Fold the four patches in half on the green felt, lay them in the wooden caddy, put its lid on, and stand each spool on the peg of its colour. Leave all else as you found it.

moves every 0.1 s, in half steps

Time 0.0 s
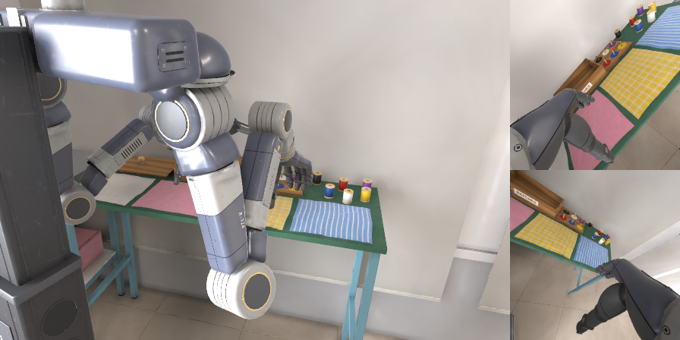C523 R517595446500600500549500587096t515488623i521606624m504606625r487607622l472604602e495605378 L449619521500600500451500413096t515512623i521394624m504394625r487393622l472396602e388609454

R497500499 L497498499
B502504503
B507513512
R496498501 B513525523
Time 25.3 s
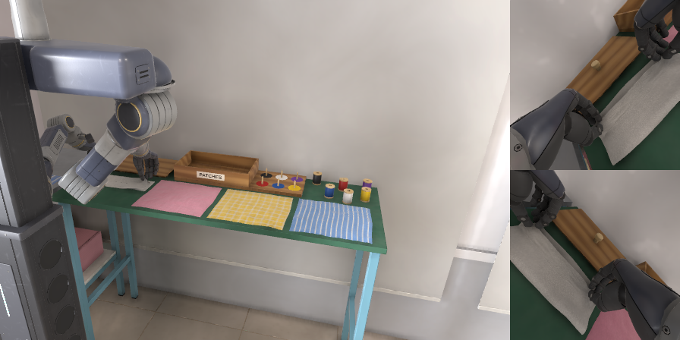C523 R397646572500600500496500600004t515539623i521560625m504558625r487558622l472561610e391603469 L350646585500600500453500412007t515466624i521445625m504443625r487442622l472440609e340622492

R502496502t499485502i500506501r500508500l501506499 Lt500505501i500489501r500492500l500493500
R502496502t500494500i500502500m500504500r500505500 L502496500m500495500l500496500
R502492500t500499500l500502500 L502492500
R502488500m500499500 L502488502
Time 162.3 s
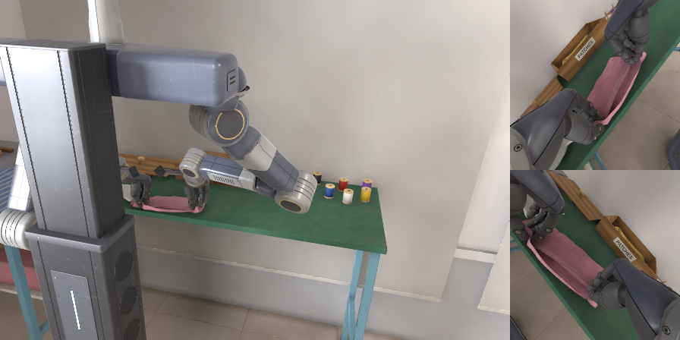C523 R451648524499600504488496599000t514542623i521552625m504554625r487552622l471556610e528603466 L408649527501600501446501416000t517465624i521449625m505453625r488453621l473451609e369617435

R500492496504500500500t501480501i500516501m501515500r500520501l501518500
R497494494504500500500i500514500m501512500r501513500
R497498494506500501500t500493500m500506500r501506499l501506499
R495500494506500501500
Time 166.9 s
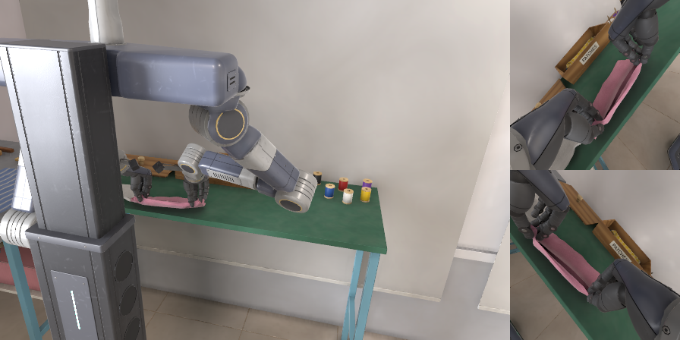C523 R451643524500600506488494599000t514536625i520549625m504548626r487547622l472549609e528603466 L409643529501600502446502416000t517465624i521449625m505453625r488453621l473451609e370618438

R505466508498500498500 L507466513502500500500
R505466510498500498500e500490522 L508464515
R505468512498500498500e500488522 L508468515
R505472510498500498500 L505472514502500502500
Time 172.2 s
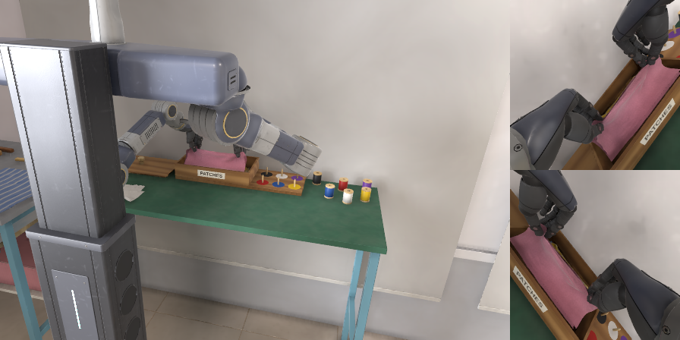C523 R485624587505598521487479597000t514536625i520549625m504548626r487547622l472549609e531585485 L444624597505598522446521419000t517464624i521449626m504453626r488453621l473451609e391613504

R508528541508500497500 L508528541506500497500t500488496i499508497m501504497
R508532537508500499500 L508530539508500497500t500486495
R508534535506500499500 L508532535508500499500t500484494i499510496m501504498
R507532527506500497500 L505532528508500499500t500483493m500505497
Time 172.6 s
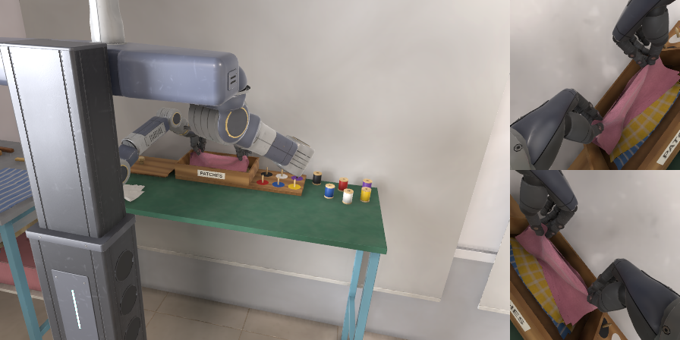C523 R487631596506596526487475596000t514536625i520549625m504548626r487547622l472549609e526587488 L446631606506596526446525420000t517463624i522449626m505453625r488453621l473451609e392611507

R506528521508500497500 L504530522508500497500
R504526516508500499500 L504528516506500497500t499488496i498508497m500504498
R501524514506502499500 L501524514506500497500t499494498i498505498m500502499
R501522512506500499500 L501522510506500499500
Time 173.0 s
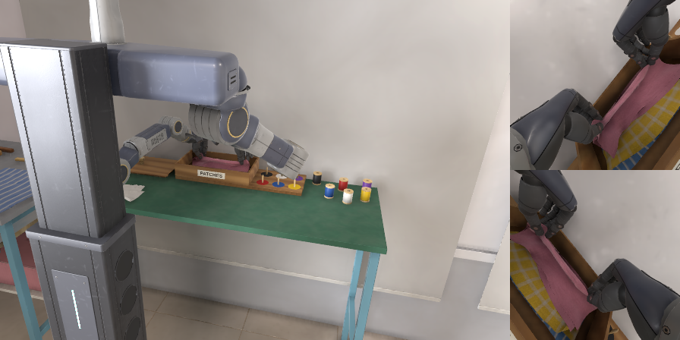C523 R488637600507595530487471595000t514536625i520549625m504548626r487547622l472549609e523590489 L447637610507595530446530421000t516463624i521448626m504454625r488453621l473451609e392611507

R501520508506500497500e492504505 L501522508506500499500i500506498
R502518504 L502518504
R500514502504500500500 L500514502504500500500
hold
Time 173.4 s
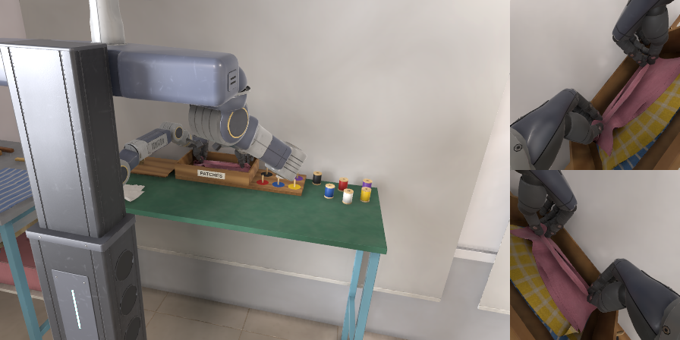C523 R489641602508594533487468594000t514536625i520549625m504548626r487547622l472549609e522591489 L448641611508594533446532422000t517463624i521449626m504454625r488453621l473451609e392612507

hold
hold
hold
R497488494498500500500 L497488494498500500500
R497476490 L497476490
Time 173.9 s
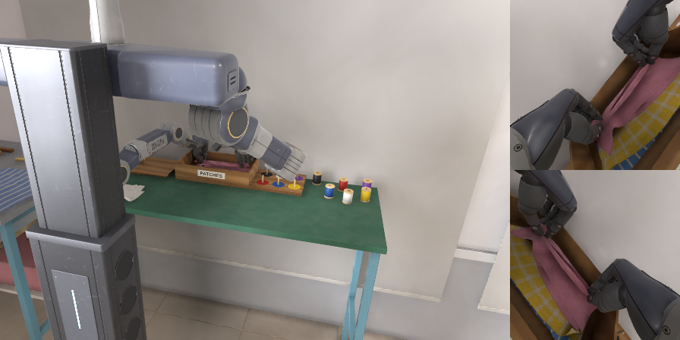C523 R488640601508594533487469594000t514536625i520549625m504548626r487547622l472549609e522591489 L448640611507594533446531422000t517463624i521449626m504454625r488453621l473451609e392612506

R497466486496500500500 L497466486496500500500
R496462482 L496462482494500501500
R496458480494500501500 L494456483494500501500
R496454476494500501500 L494454479494500501500
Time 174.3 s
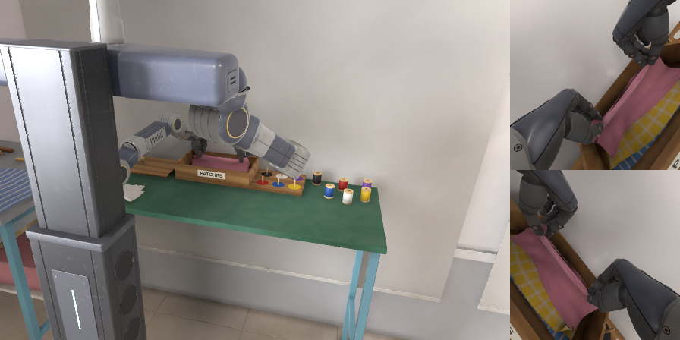C523 R488634599507595530487471595000t514536625i520549625m504548626r487547622l472549609e525588488 L447634608507595530446529421000t517463624i521449626m504454625r488453621l473451609e392612507

R493448473494500501500 L493448473494500501500
R491444469492500503500e520472502 L493444467492500503500
R492446465490500503500 L490446465490500503500
R490454461490500501500 L490456461490500503500t499492498
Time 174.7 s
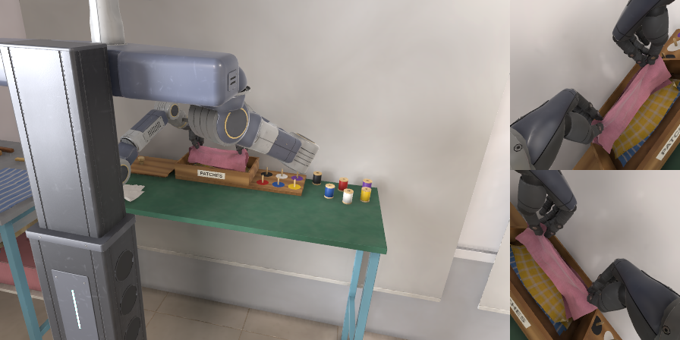C523 R486621591506597524487476596000t514536625i520549625m504548626r487547622l472549609e530584487 L445621601506597524446523419000t517463624i521449626m504454625r488453621l473451609e392611508

R489472457492500501500 L490472459492500501500t499493498
R489486457494500503500 L489486457494500501500
R490494461494500503500 L490494461
R491496469 L493498469496500502500
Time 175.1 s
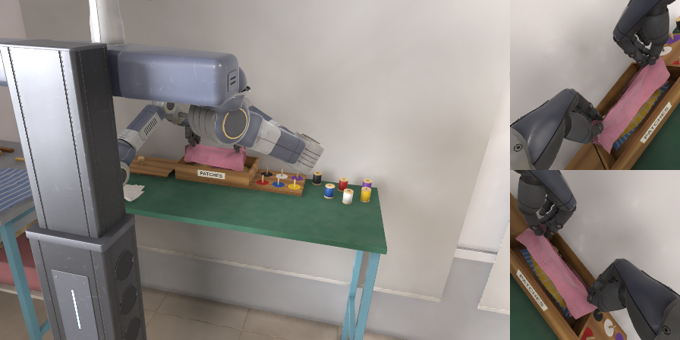C523 R484617583504598520488481597000t514536625i520549625m504548626r487547622l472549609e532584484 L443617593505598520446520418000t517463624i521449626m503454625r488453621l473451609e392613505

R494504481 L494504479
R497512488498500500500 L497510488
R497518494e500502498 L497518494
R498522496 L498524496
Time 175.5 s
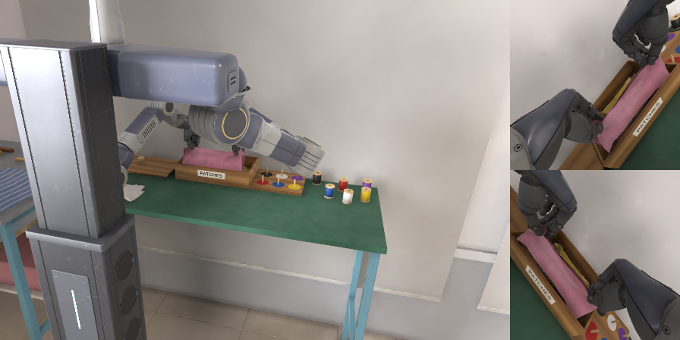C523 R483619580504598518488482598000t514536625i520549625m504548626r487547622l472549609e533585483 L443619589504598519446518418000t517463624i521449626m503454625r488453621l473451609e391614503

R500524496 L498524498
R500522496 L498522498
R498512498
hold
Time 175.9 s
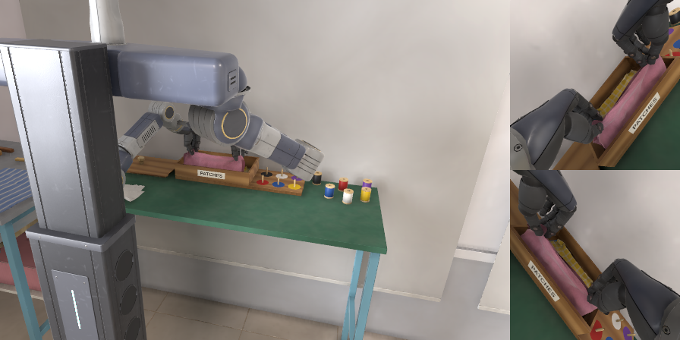C523 R483624579504598518488482598000t514536625i520549625m504548626r487547622l472549609e532587482 L442624589504598519446518418000t517463624i521449626m503454625r488453621l473451609e390616500

L498498498
R500498498
hold
R500502498 L500502500
R500508502 L500508502
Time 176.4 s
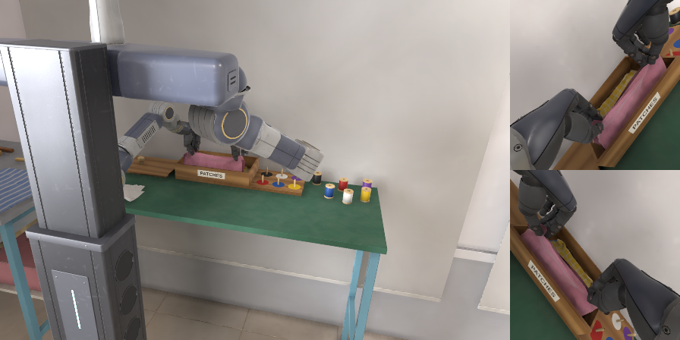C523 R484625579504598518488482598000t514536625i520549625m504548626r487547622l472549609e532587482 L443625589504598519446518418000t517463624i521449626m503454625r488453621l473451609e390616500

R501514506502500498500 L500512504502500498500
R501516508 L501516508
R501518512504500500500 L501520512504500500500
R502520516506500499500 L504520518506500499500
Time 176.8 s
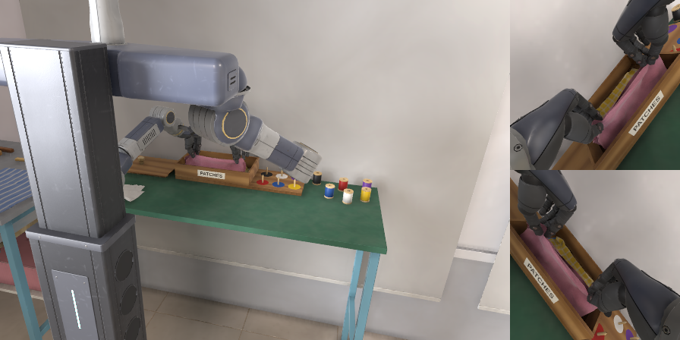C523 R484629582505598521488480597000t514536625i520549625m504548626r487547622l472549609e531589482 L443629592505598521446520418000t517463624i521449626m503454625r488453621l473451609e390616500

R504524522508500499500 L504524524508500499500
R507524529508500497500 L505524530508500497500
R507524531508500497500e487500513 L505524532508500497500
R505522532508500499500 L505522532508500497500
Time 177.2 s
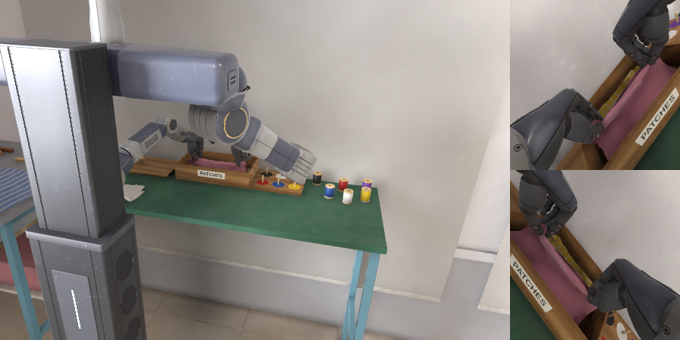C523 R486634589506596526487475596000t514536625i520549625m504548626r487547622l472549609e528590483 L445634599506596526446525420000t517463624i521448626m503454625r488453621l473451609e390616501

R507520529508500499500 L507520529508500499500
R507520527508500497500 L507520527508500499500
R507518525508500497500 L506518523508500497500
R504516522506500499500 L504516522506500497500
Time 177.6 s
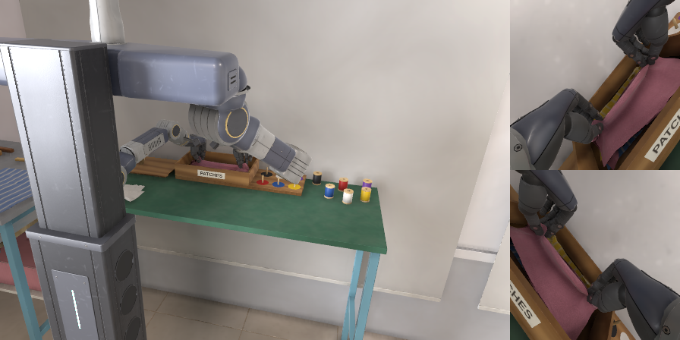C523 R487639596507595531487471595000t514536625i520549625m504548626r487547622l472549609e525592486 L446639605507595531446530421000t517463624i521448626m503454625r488453621l473451609e391614503

R504512518506500499500 L502512520506500499500
R502510516 L502510516
R501506510 L501506510
R500500502502500500500 L500500502502500498500
